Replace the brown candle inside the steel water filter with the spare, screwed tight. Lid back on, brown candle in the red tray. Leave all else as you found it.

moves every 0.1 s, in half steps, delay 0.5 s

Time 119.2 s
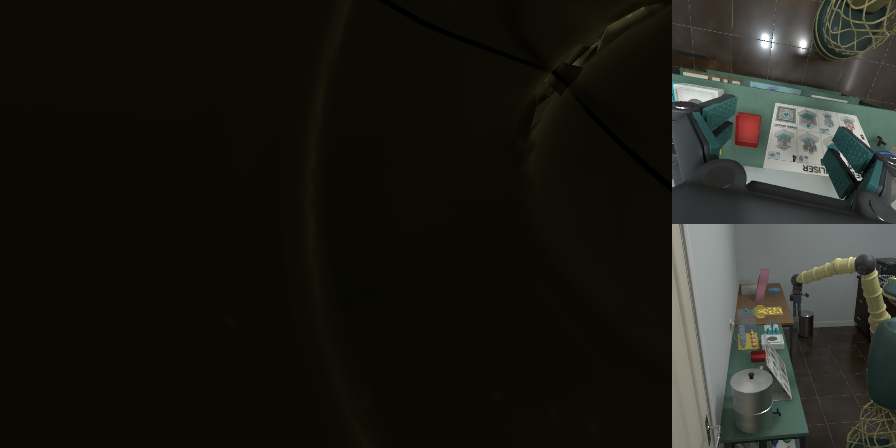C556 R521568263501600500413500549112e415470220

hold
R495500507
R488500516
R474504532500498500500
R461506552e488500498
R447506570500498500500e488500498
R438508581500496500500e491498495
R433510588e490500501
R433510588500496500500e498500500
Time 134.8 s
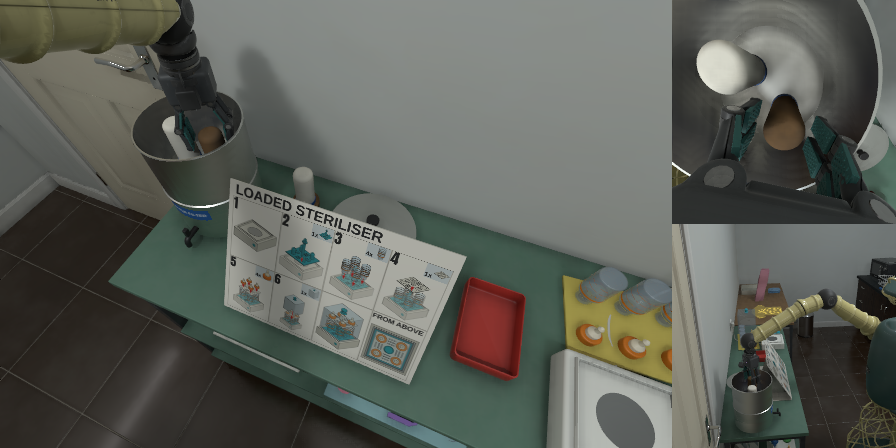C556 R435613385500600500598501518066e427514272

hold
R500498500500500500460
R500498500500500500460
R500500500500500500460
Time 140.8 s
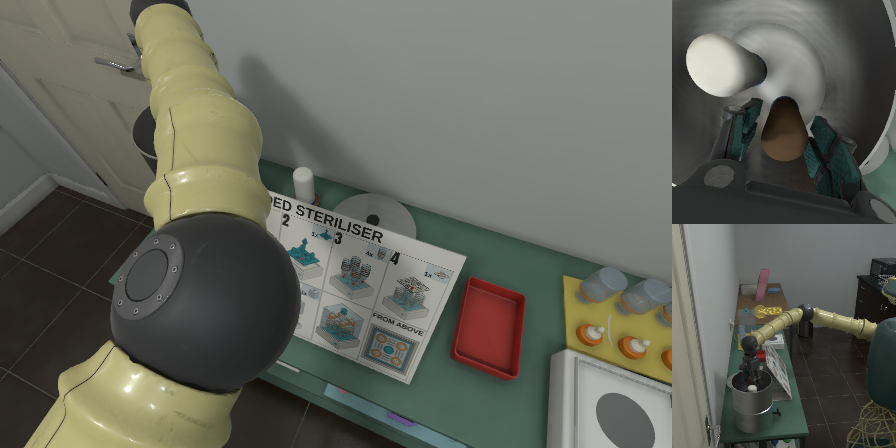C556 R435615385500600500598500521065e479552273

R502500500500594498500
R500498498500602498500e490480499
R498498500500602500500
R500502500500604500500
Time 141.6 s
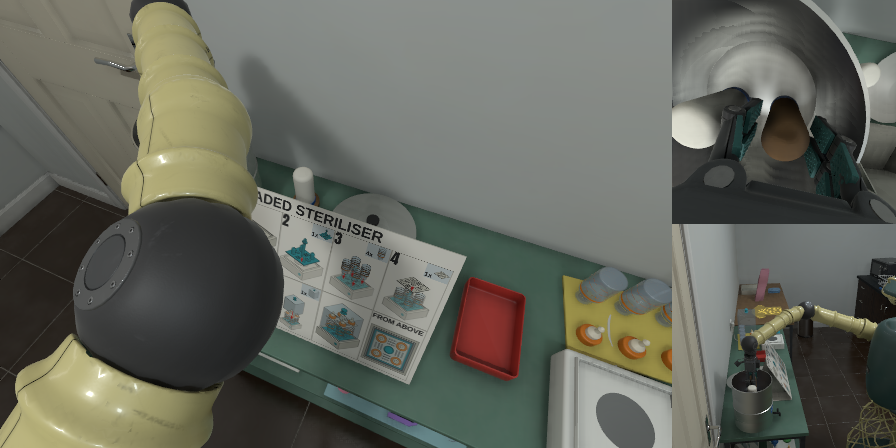C556 R435616385500600500582500442065e476547273

R500500500500604498500e483478496
R500498500500604498500
R500500500500606498500
R500500498500608500500e478474499
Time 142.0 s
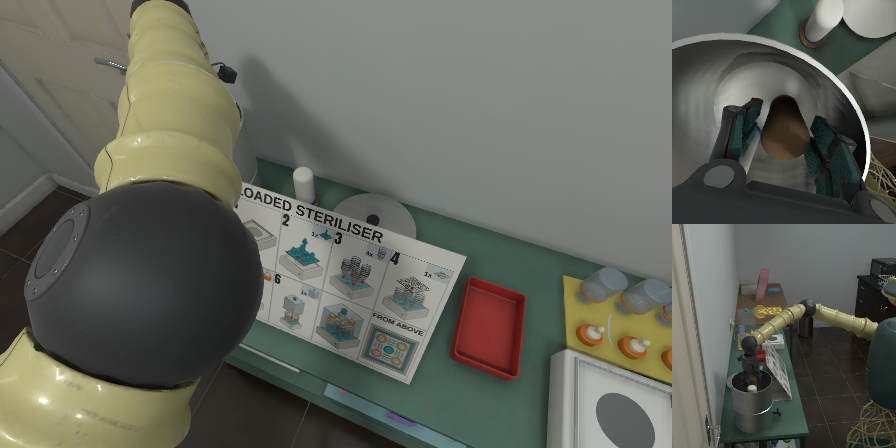C556 R435616385500600500517500401065e473542272

R500498500500608500500
R500500500500610498500e474476500
R498500500500610498500
R498500498500608498500
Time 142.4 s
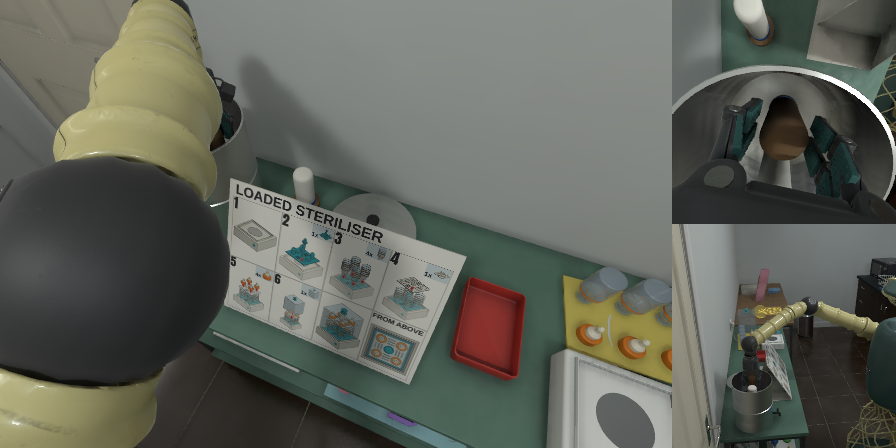C556 R435616385500600500442500418065e469537272

R500498500500608498500e467476498
R500498500502610500500
R502500500502608500500
R500500500500608498500e460478501
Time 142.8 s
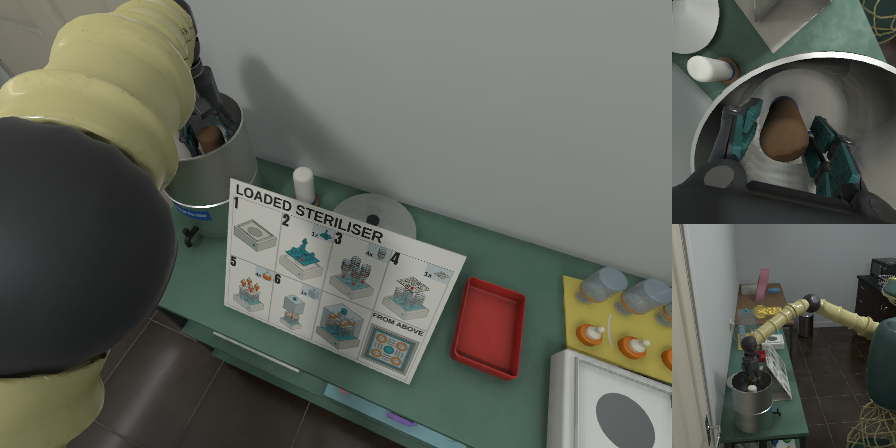C556 R435616385500600500401500488065e464531272

R500500500500608498500
R500500500500608500500
R500500498500610500500e456482502
R500498498500610498500
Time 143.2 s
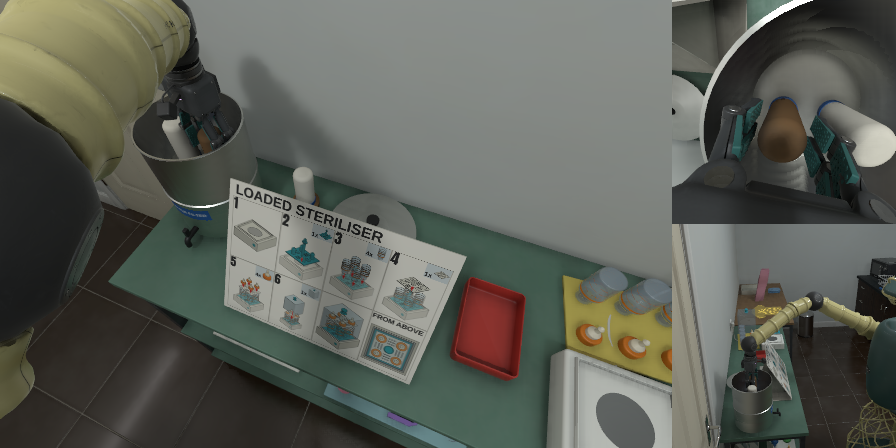C556 R435617385500600500424500565065e456525272

R500500500500608498500e452486502
R500498502500608498500
R500500500500604500500
R500500498502594498500e458490502
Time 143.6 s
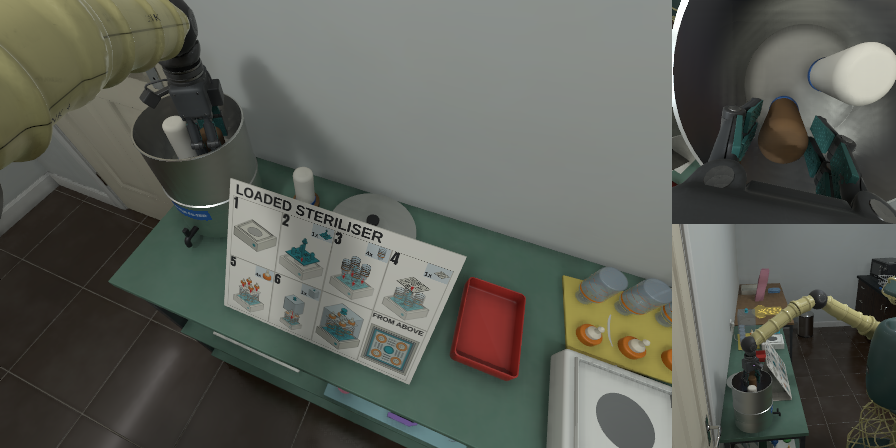C556 R435617385500600500496500600065e447520272

R500498500500570498500
R500500500500546500500
R500502500500522500500
hold
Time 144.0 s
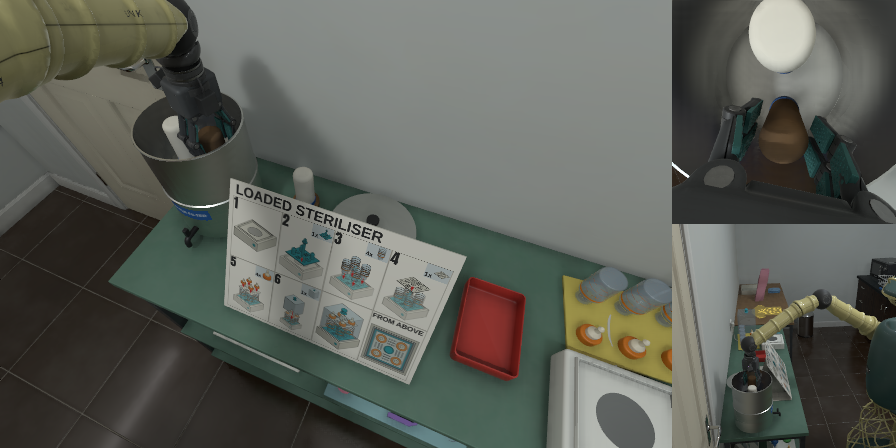C556 R435617385500600500571500570065e436517273

hold
R500498500500498500460
R500498500500500500460
R500500500500500500460
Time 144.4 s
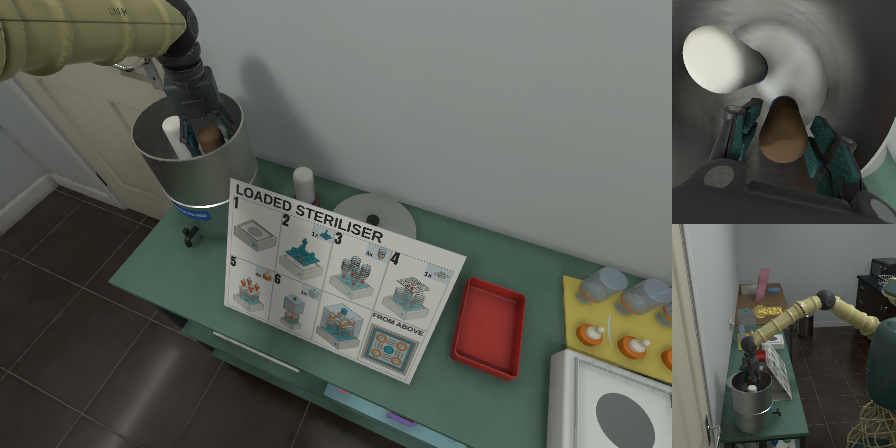C556 R435617385500600500597500523064e429516273

R500500500500500500460
R500500500500498500490
R500500500500488500490
R500500500500474500490
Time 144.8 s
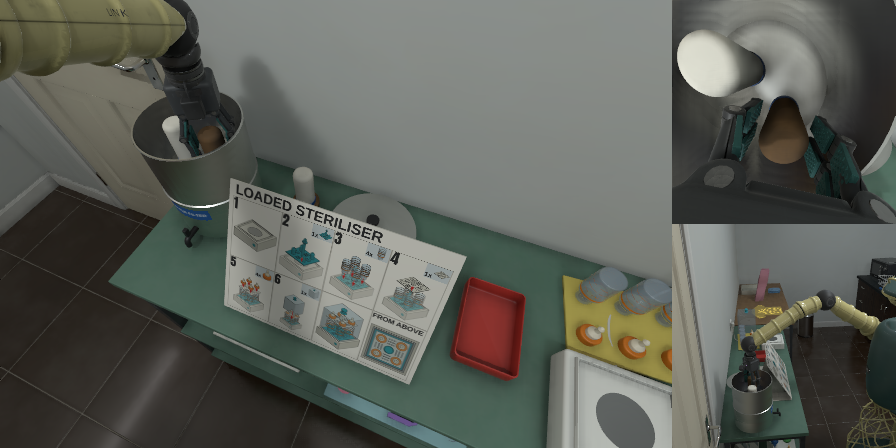C556 R435617385500600500598500520063e429516273

R500500500500452500500
R500500500500430500500
R500500500500410500500e548506496
R500500500500396502500
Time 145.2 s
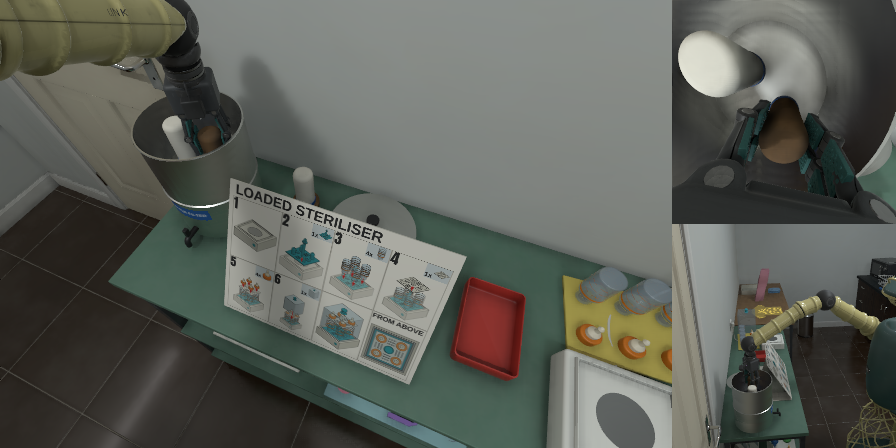C556 R435617385500600500598500520046e429516273

R500498500500392502500
R500498500500388502500e554516497
R498498500500390502500
R500498500499390504500
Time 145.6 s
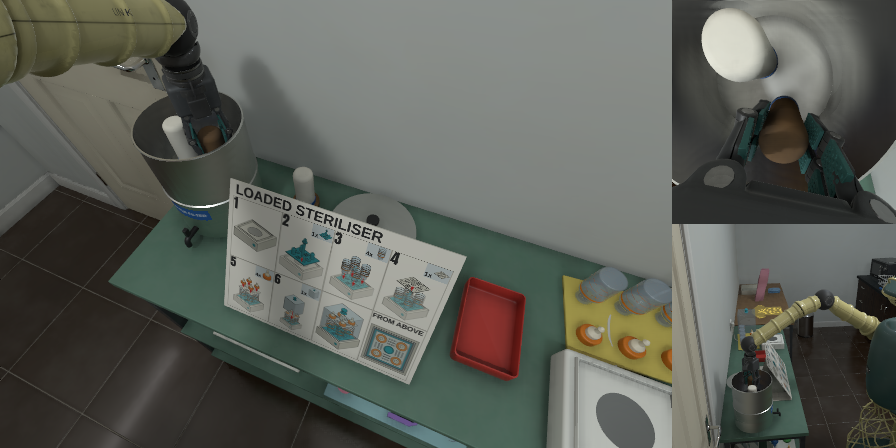C556 R435617385500600500585500553047e433517273

R498498500499390504500e552526499
R498496500498390502500
R498496500498390502500
R498496500498388502500e543532502
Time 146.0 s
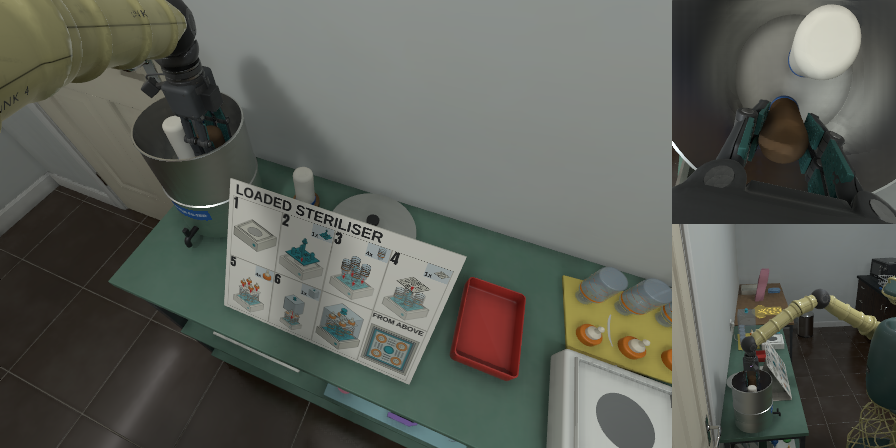C556 R435617385501600500520500598047e444519272

R498496500498390502500
R498496500498390500500
R498494500498390500500e533530502
R498494500498390500500
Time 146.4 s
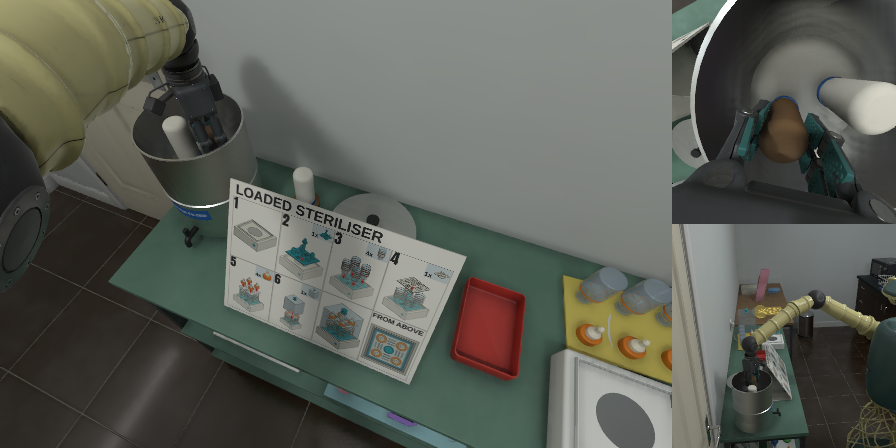C556 R435616385501600501441500581047e454523271

R498494500498392500500
R498494500500394502500e527528502
R498492500500394502500
R498492500498396502500e522528501
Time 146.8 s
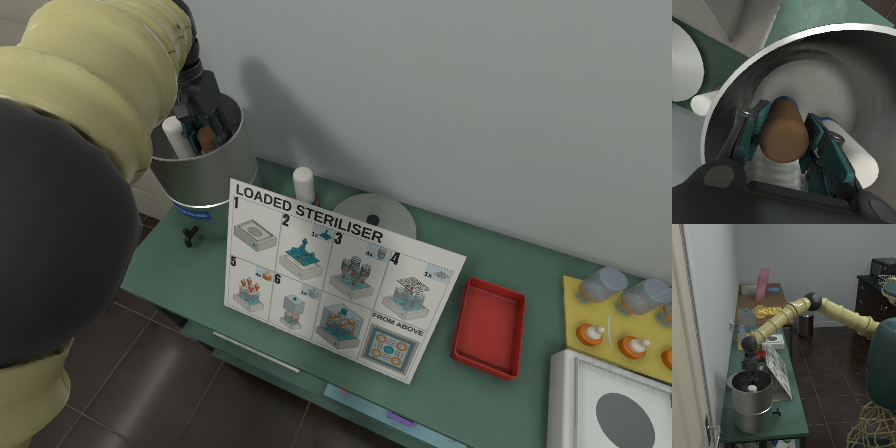C556 R435616385500600501400500510047e462529271

R496492501498396502500e523530503
R496492501498394502500e521530503
R498492500499394504500
R498490500496396503500
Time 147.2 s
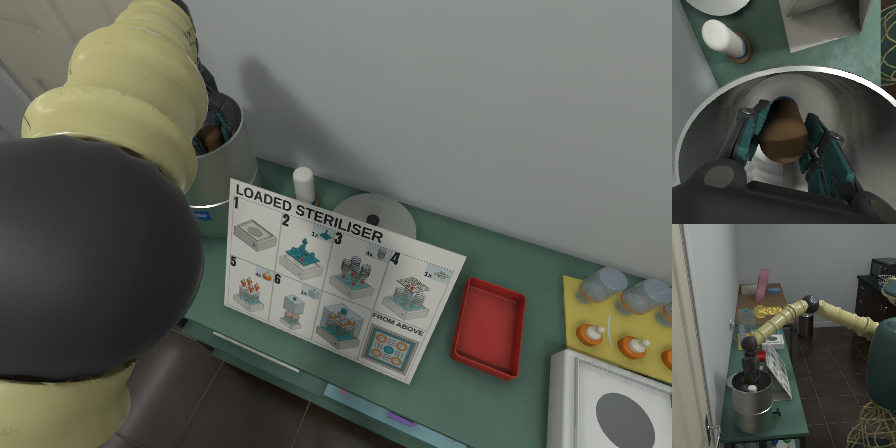C556 R435616385501600500425501434046e468535272

R496490501496396503500e509524505
R496490501496394501500e509526505
R496490501498396500500e507522505
R496488501498396500500e505520505
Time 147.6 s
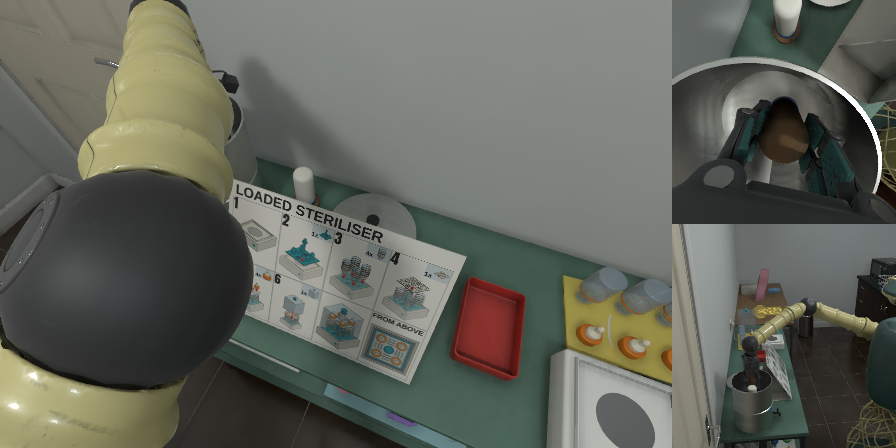C556 R435616385501600501495501400046e473541272

R496488501498396500500e503520506
R496488501498398500500e501516506
R496488501498412500500e500512502
R496488501500438500500e499506504
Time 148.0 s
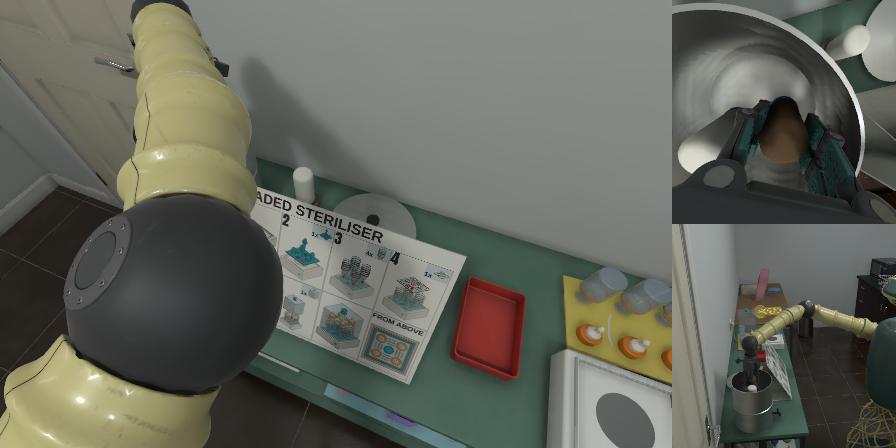C556 R435616385500600501568501427046e477546272

R496488501500464500500e498504502
R496488501500484500500
hold
hold
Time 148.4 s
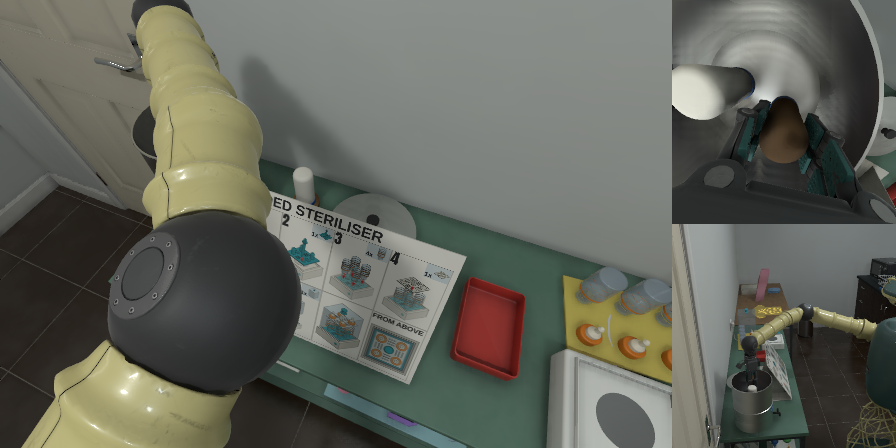C556 R435616385500600500600500496046e479551273

R496488501500502500518
hold
hold
hold
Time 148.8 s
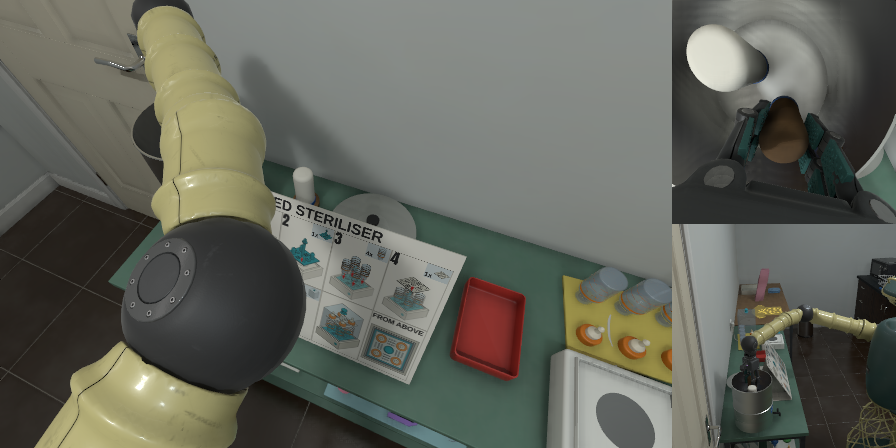C556 R435616385500600500596500528046e479553273

hold
R498500500500510500500
R498498498500522500500
R500500498500544500500
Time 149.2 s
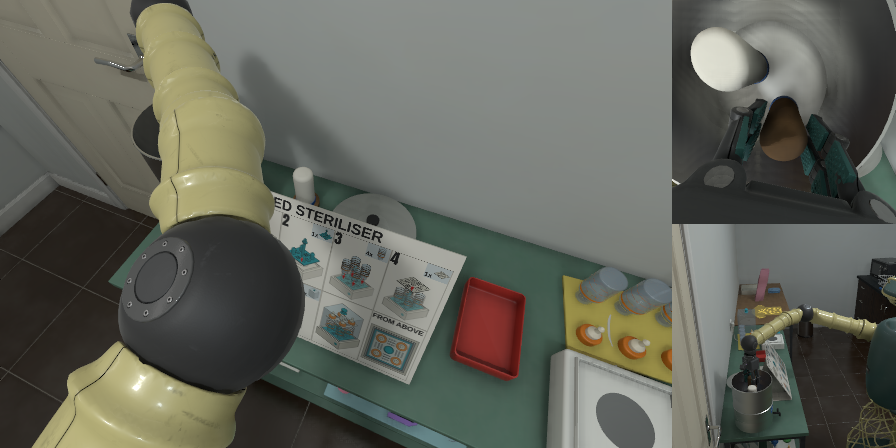C556 R435615385500600500596500528064e479552273

R500502500500568500500e496490499
R500500500500586500500e488476500
R500500500500598498500e477456497
R500498498500604498500
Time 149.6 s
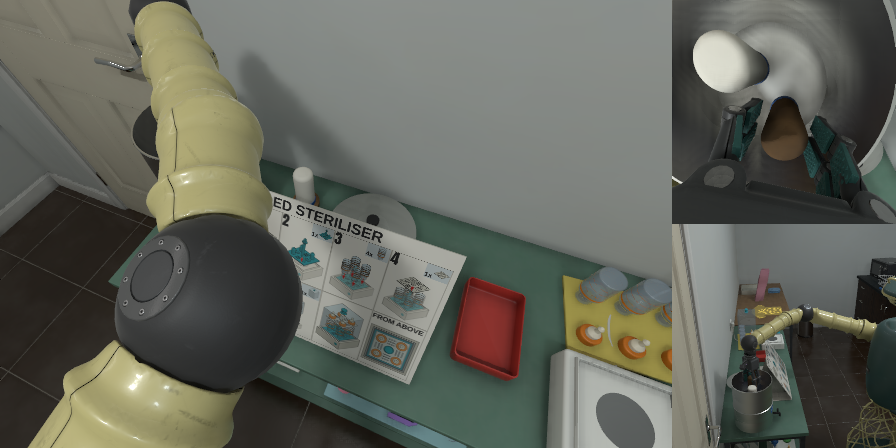C556 R435615385500600500597500525065e479552273

R500498498500604500500
R500500500500604500500e483474496
R500500500500604498500
R500500500500604498500e482478498
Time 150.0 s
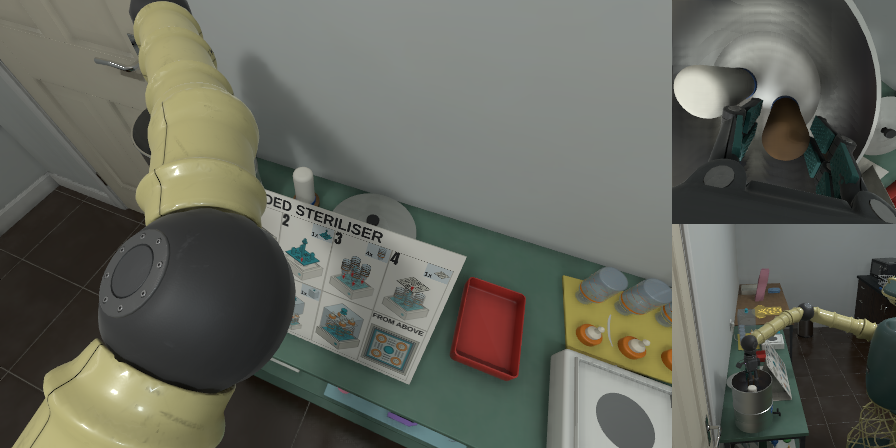C556 R435615385499600500598501478065e477549273

R500498500502604498500
R500500500500606498500e479476497
R500500500500606500500
R500500500500608500500
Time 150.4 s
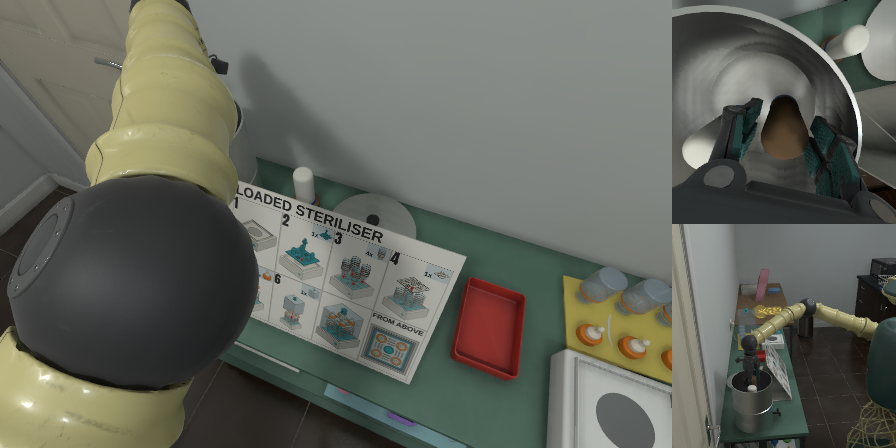C556 R435615385499600500553500415065e473541272

R500500500500610498500e473474498
R498498500500610498500
R500500500500610498500
R500500500500608498500e467474496
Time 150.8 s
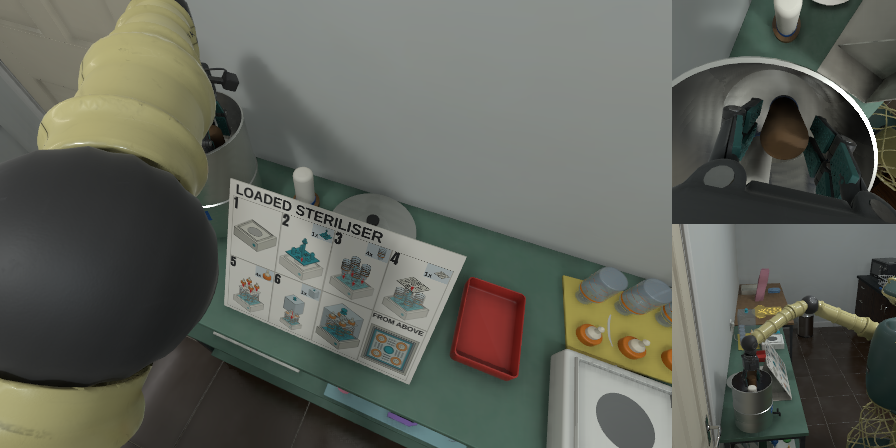C556 R435615385500600500476500403065e468535272

R500500498502608500500
R500500500502604500500
R500498500500598498500e466480501
R500498500500596498500e478488501
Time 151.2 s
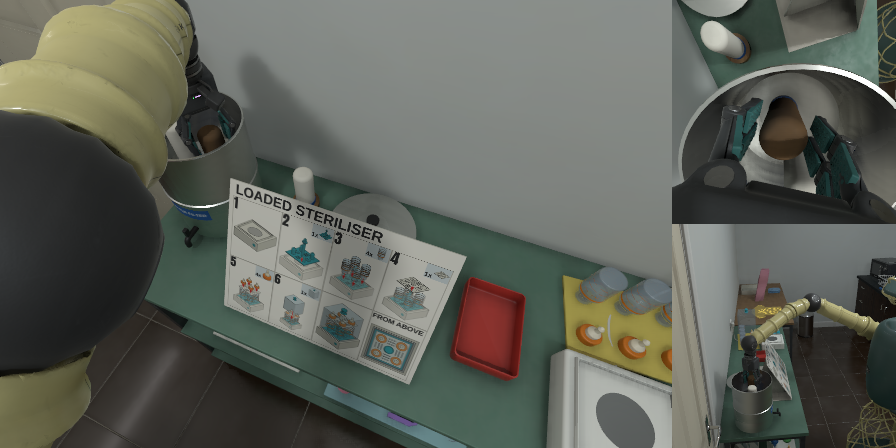C556 R435615385500600500412500452065e462529272

R500500500500600500500
R500502498500606500500e466486503
R500500500500608498500
R498500500500608498500
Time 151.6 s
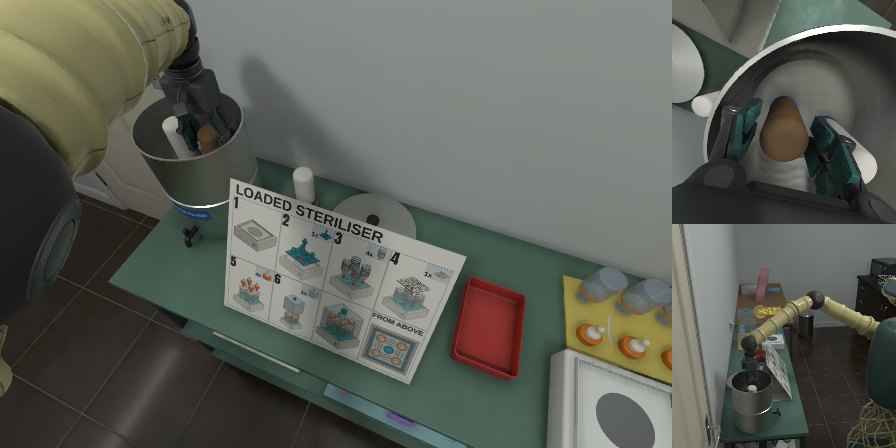C556 R435616385500600500405500531065e454524271

R500500500500610500500e454484502
R500498500500610500500
R502500500500608498500
R500500498500606498500e452490502
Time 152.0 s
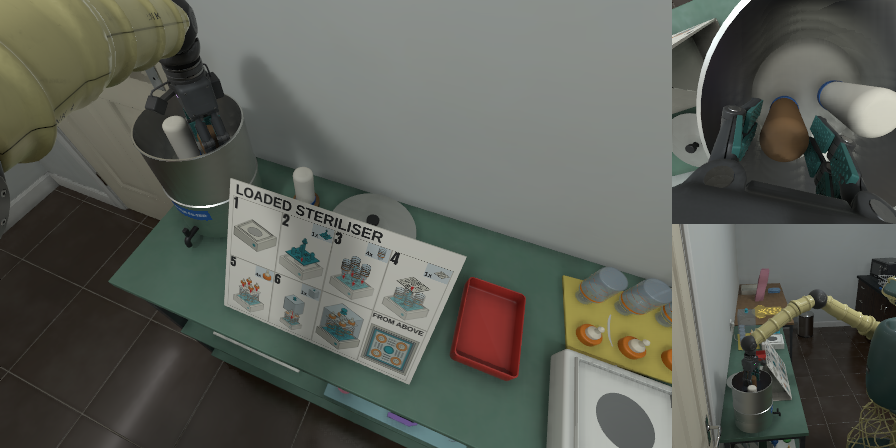C556 R435616385500600500453500588065e448521272

R498500498500598498500
R500500500500588498500e468498502
R500500500502568498500
R500500500502546500500e498498498
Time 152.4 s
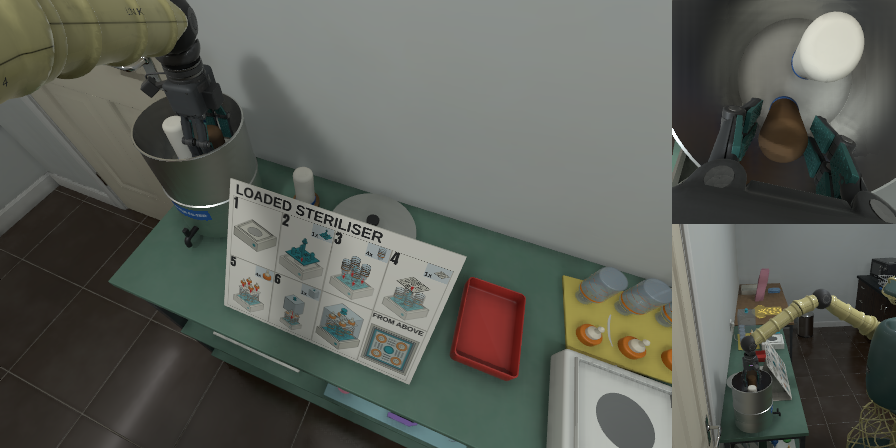C556 R435616385499600500534500594065e437517272

R500498500500524500500
hold
R500500500500502500500
hold
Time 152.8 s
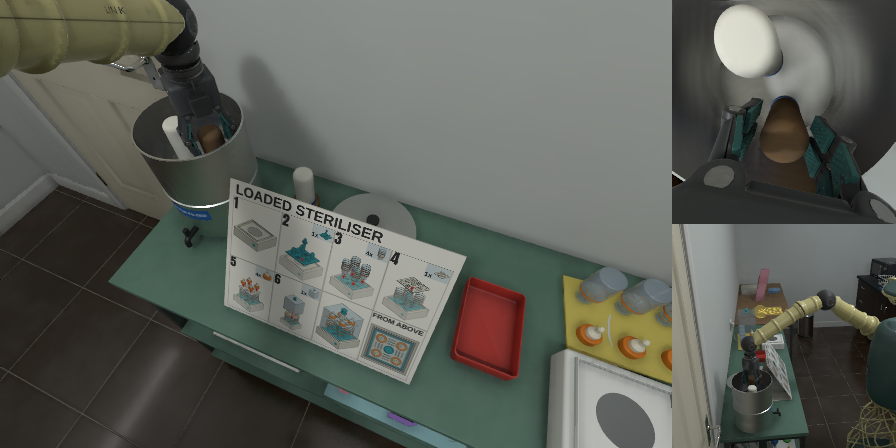C556 R435616385500600500589500546065e428516273

R500498500500500500460
R502498500500498500460
R500500500500500500460
R500500500500500500490
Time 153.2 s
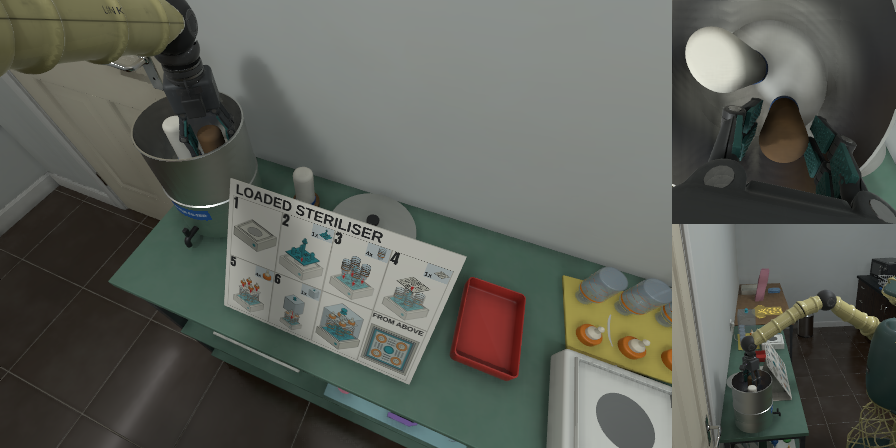C556 R435616385500600500597500526065e427516273

R500500500500498500490
R500500500500490500490
R500500500500480500500
R500500500500458500500e524500499
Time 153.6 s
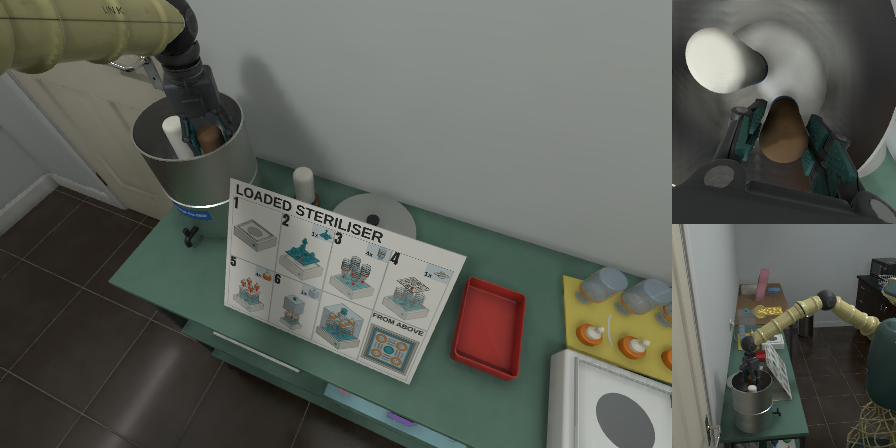C556 R435616385500600500597500526047e427516273

R500500500500436500500
R500500500500416500500
R500498500500400500500e550510495
R500498500500392502500
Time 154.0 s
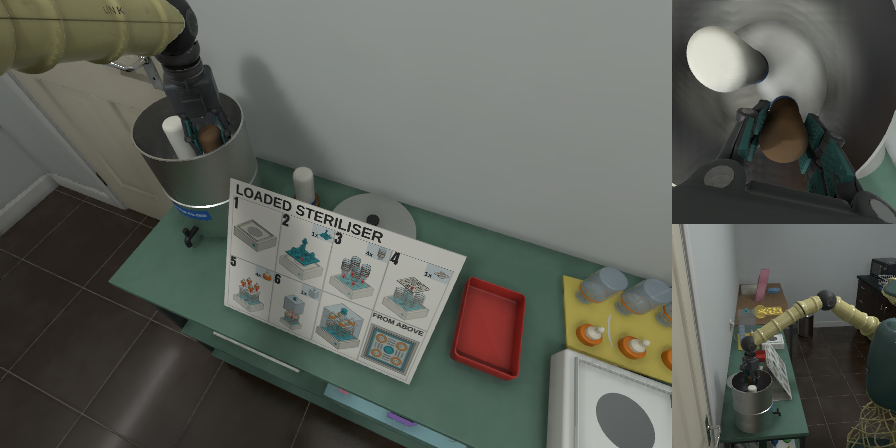C556 R435616385500600500596500528047e428516273

R500498500500392502500
R500498500500392502500e552516497
R498496500498392502500
R500496500498390502500
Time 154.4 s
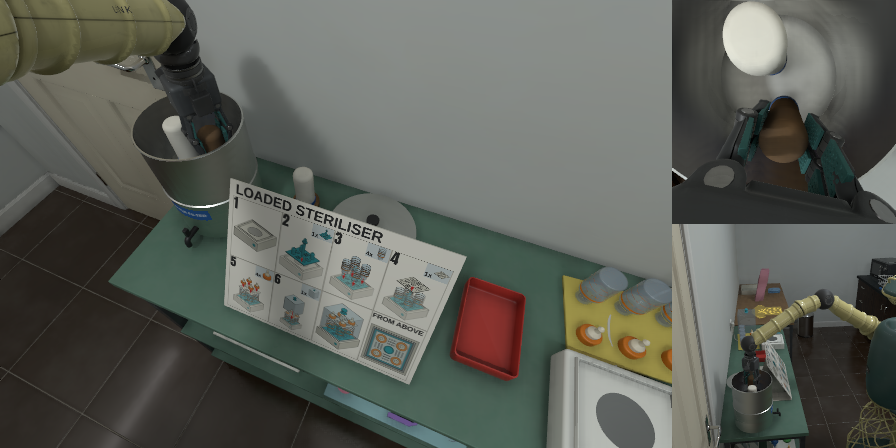C556 R435616385500600500574500567047e434516273

R500496500498390502500e550526499
R498496500498390502500
R500494500496392503500
R498494500496392503500e539530503
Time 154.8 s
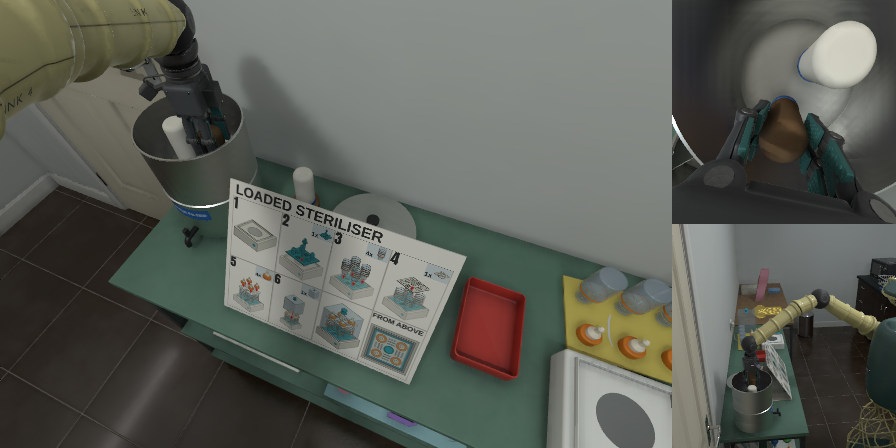C556 R435616385501600500501500600047e445519272

R498494500498390500500
R498494500500390500500
R498492500500392500500e533528502
R498492500500392502500e533530502
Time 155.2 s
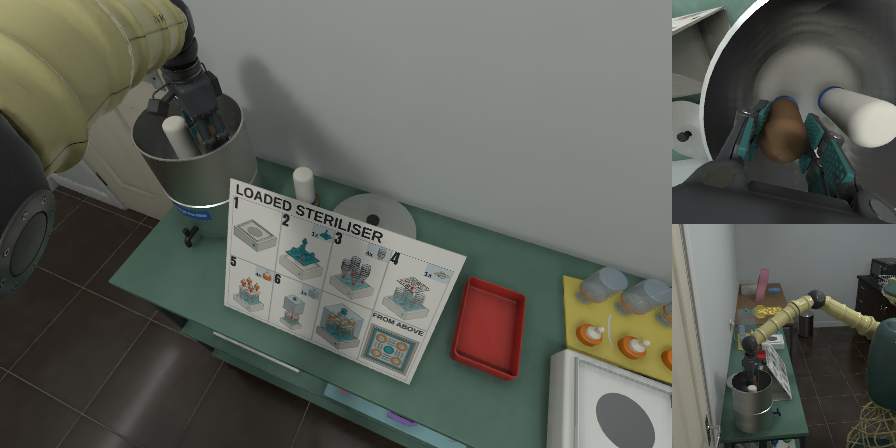C556 R435616385501600501427500568047e455523271

R498492500498392502500e526528500
R498490500498392502500e525528503
R496490501498392502500e524526501
R498490500499392504500e522526501
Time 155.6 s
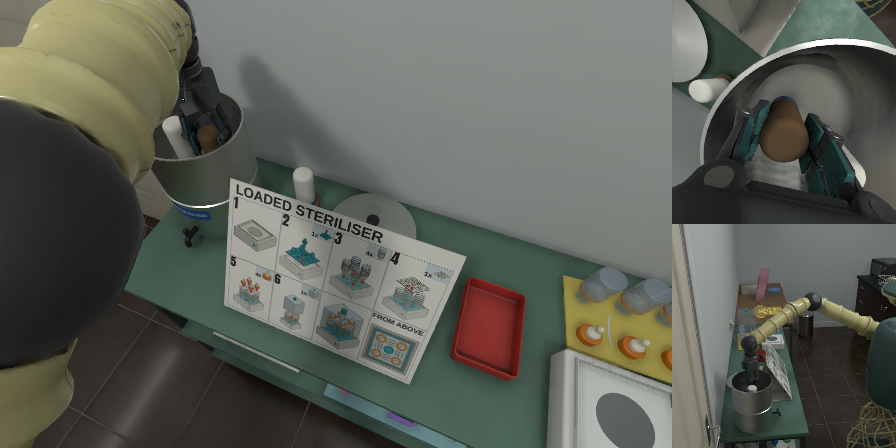C556 R435616385500600500400500493047e462529271

R496490501499394504500e520526501
R496488501499396504500e518526502
R496488501496398503500e515528504
R496488501496396503500e511526505
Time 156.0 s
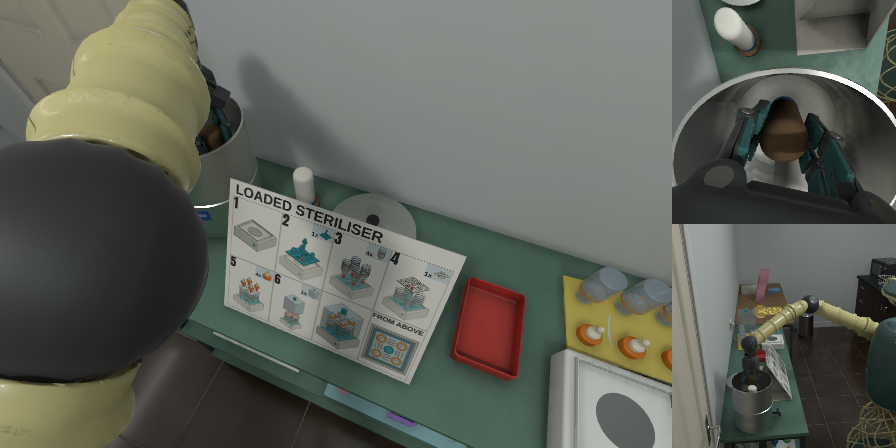C556 R435616385501600500438501422047e468535272

R496486501496396503500e509524505
R496486501496396501500e505522505
R496486501498396500500e505520505
R496486501498396500500e503518506
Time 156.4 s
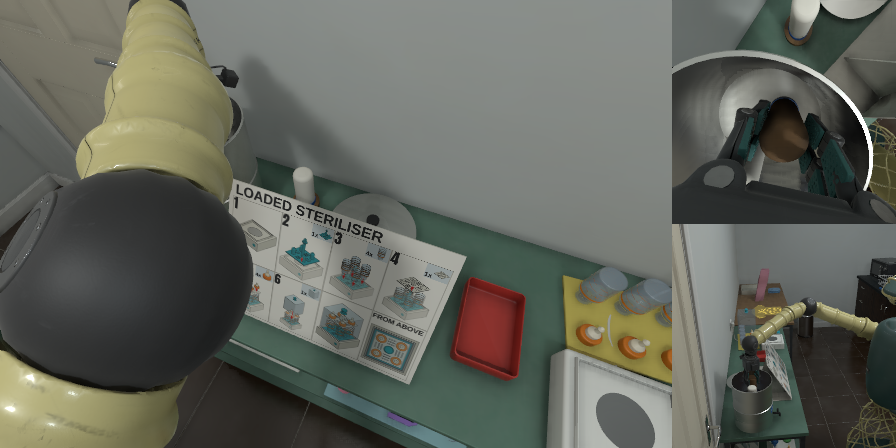C556 R435616385501600501513501401047e473540272

R496484501498400500500e501516506
R496484501498414500500e500512502
R496484501500440500500e498504502
R496484501500464500500e496500503
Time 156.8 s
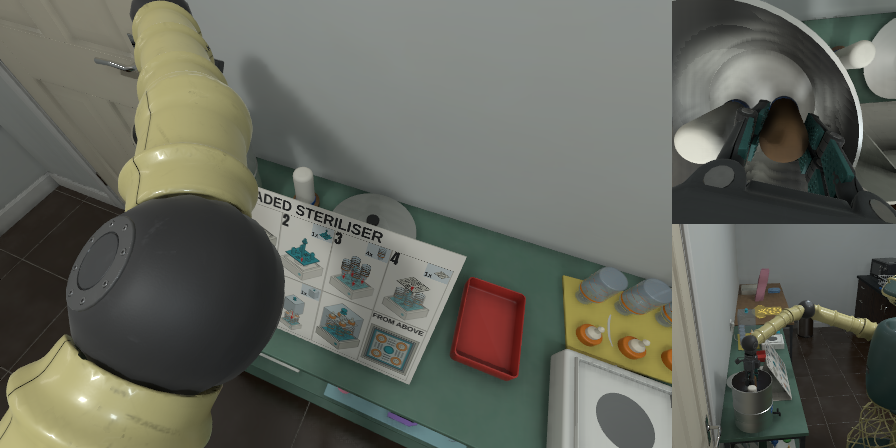C556 R435615385500600501579501438047e477546272

Re498500500
hold
R498504500500500500500
hold
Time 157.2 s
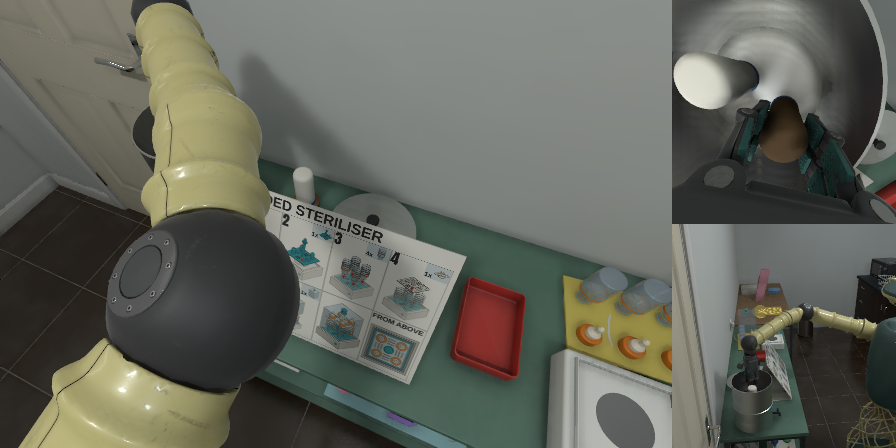C556 R435615385500600500600500507047e479551273

R498494498
R500486498
R500470498
R500450500
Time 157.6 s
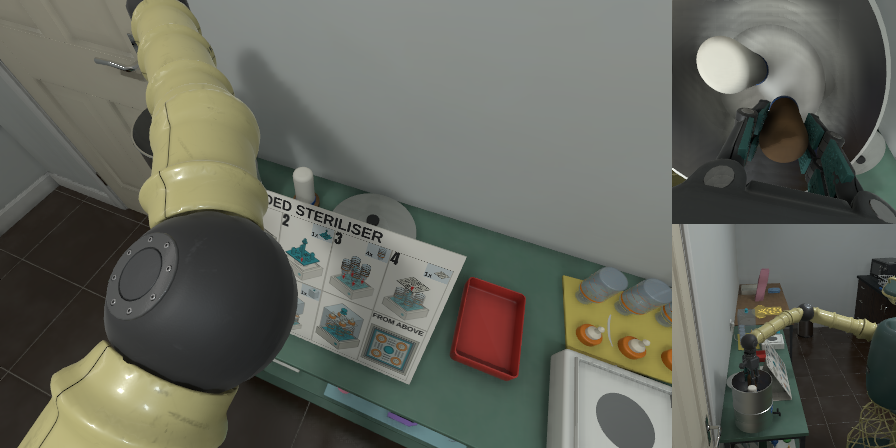C556 R435613385500600500597500523047e478551273

R498430500
R498418500e485468496
R500412500e483468496
R500412500e479464495
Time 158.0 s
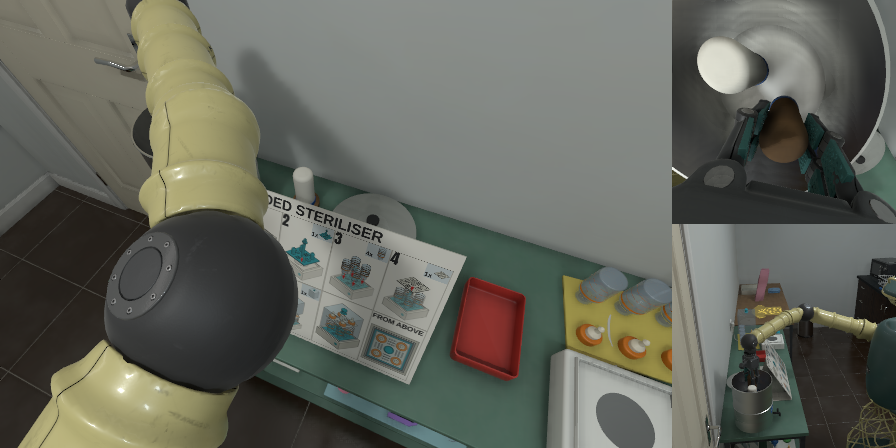C556 R435613385500600500597500523047e478550273

R502408498500508500500e477462495
R504408497500522498500e475460493
R518422487500536498500e492462485
R547450473500546500500
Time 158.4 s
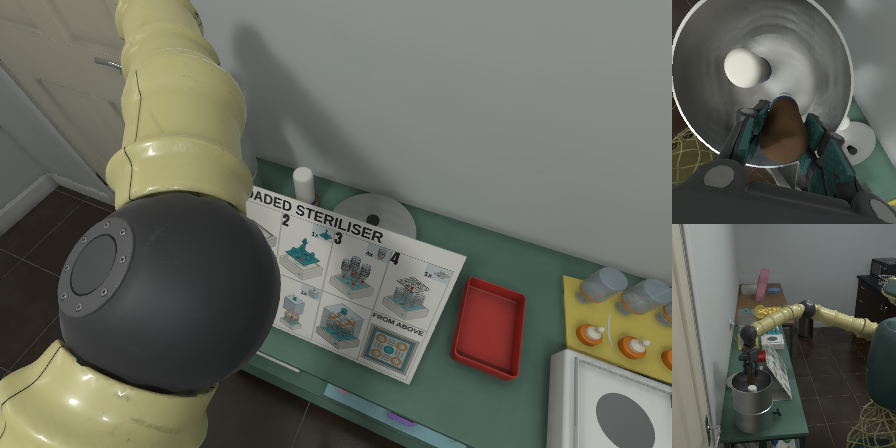C556 R435599385500600500597500523047e476544272

R573478460500552500500
R588494450500554500500
R591502445500552500500e573486440
R593502445500552500500e573492440
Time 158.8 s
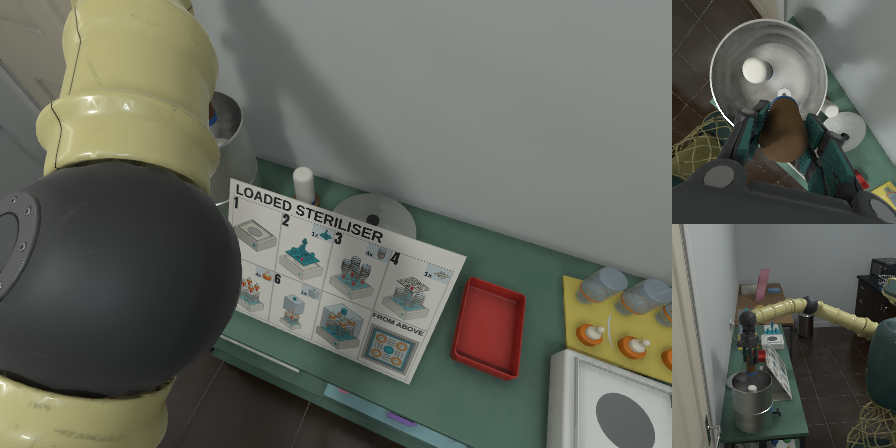C556 R435580385500600500599500515047e471536271

R596504447500552500500e565492441
R594504447498552500500e556492440
R591504445498554500500e554492440
R589500446500552500500e550490439
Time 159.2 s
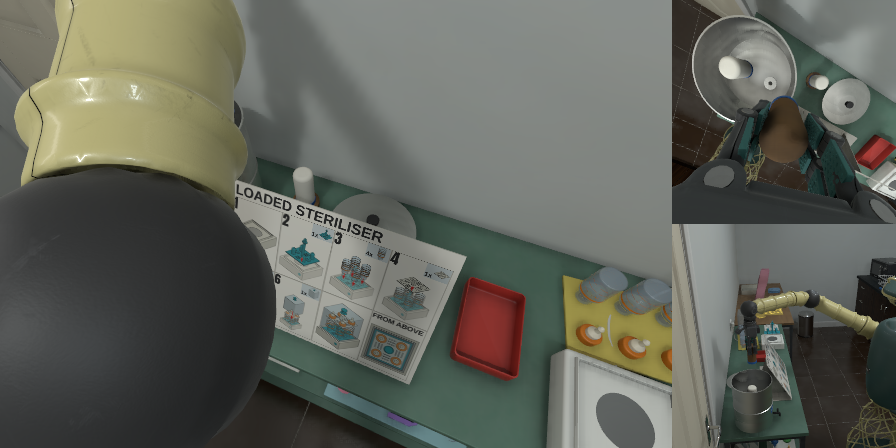C556 R449573377500600500597500478047e480530262

R594502447500552500500e546492439
R594504447500552500500e543494442
R590504447498552498500e539496442
R592504447498552498500e537498445
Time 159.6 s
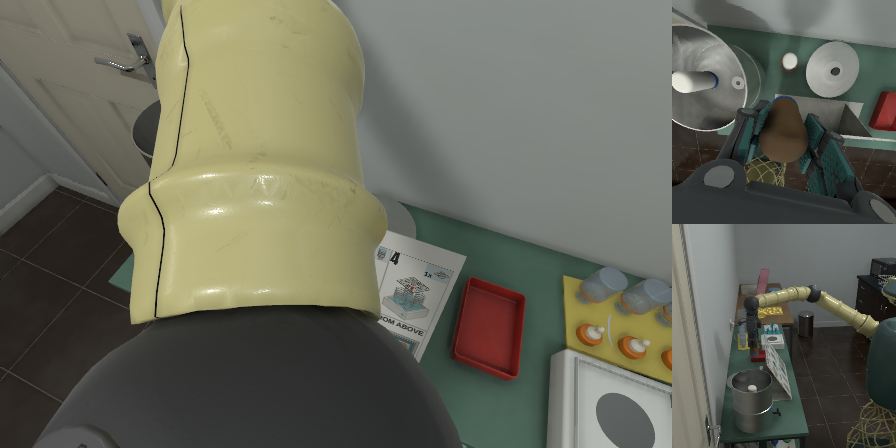C556 R470575365500600500581500441047e495528248

R592502447500552500500e535498445
R591502445500552500500e533498443
R593502445500552498500e529500448
R592502447500552498500e528502450
